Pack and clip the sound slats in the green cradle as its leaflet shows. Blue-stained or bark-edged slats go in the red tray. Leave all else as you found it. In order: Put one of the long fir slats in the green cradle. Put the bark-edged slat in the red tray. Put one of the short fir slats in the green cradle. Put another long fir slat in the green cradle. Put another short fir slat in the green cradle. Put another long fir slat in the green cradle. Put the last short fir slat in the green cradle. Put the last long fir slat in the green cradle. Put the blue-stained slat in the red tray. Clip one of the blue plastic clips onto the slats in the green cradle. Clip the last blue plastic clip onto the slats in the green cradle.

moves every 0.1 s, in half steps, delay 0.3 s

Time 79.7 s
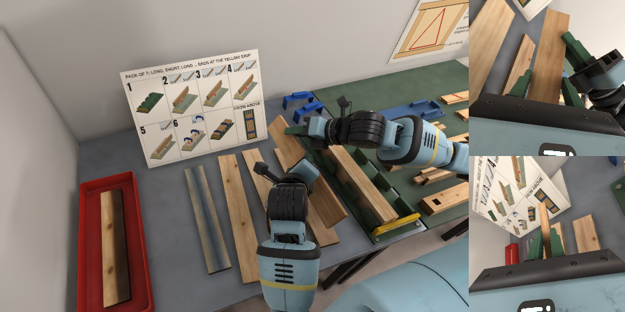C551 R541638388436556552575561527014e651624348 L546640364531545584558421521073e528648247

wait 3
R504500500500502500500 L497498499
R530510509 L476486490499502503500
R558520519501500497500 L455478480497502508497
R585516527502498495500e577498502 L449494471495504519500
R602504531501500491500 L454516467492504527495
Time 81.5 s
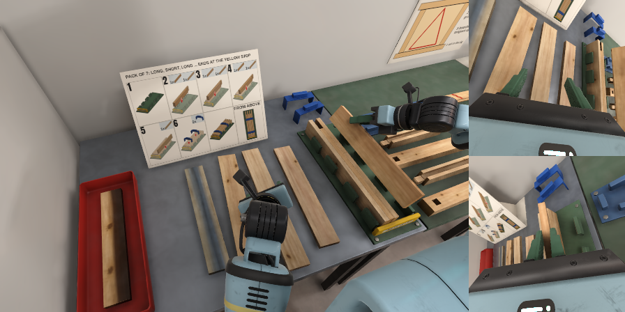C551 R598641405444562555583548529014e700609346 L519651345506570572592468523075e505640234

R500500500 L458528468491506530500
L464524472491504525500
L480514484494502516500
hold
hold
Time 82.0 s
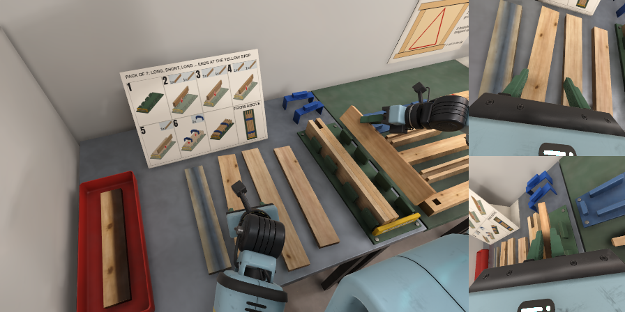C551 R603643407445563555583548529014e704607345 L508658337489575565598497520071e498636227

hold
R485524495 L492516512503500501495
R472548490 L487532525503498501493
R466564486e467546488 L487542525
R467560488e466544486 L491540519
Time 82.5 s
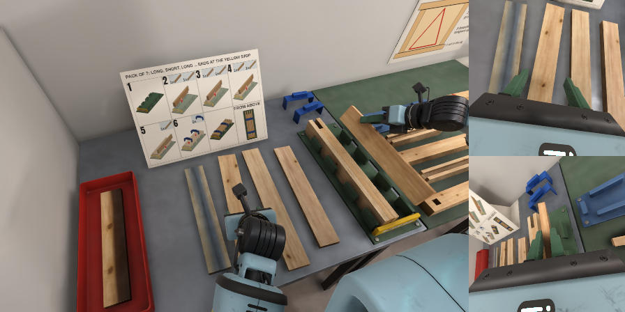C551 R602644407445562555583548529014e702608345 L507660337487575565598500519066e498635227

R470552486500500500500 L495538509
R476540489 L499532503502498499460
R485524489 L501524497500498500460
R489512489500502500500 L498524494496500502460
R494504490 L505526496496500500463
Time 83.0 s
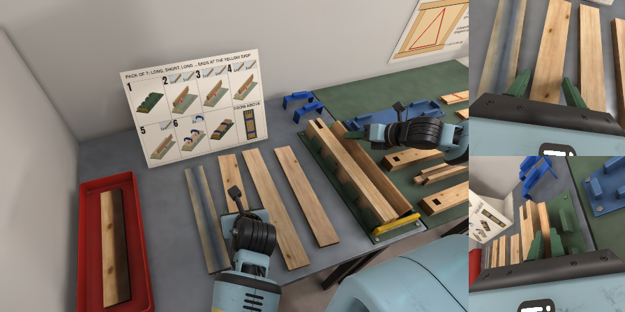C551 R594659404445562555583548529014e694618342 L505668342487574566598499520052e501637229

R495504489
R497504493498500501500 L498526496493500499500
R498504496497498499514
R497502499497498499511
R498500501
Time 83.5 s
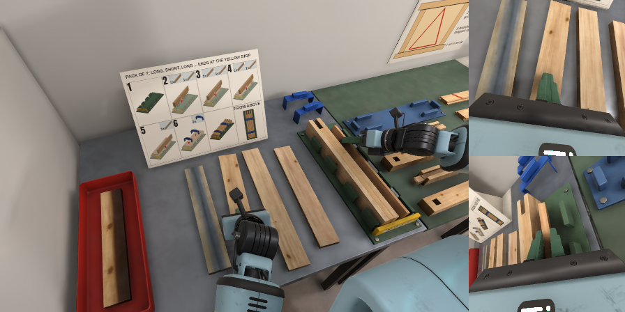C551 R594660402445562556583547529014e693620340 L505668342486573567598500520000e501637228

hold
R499498503 L497522497
L498502496
L498478496
L497456499
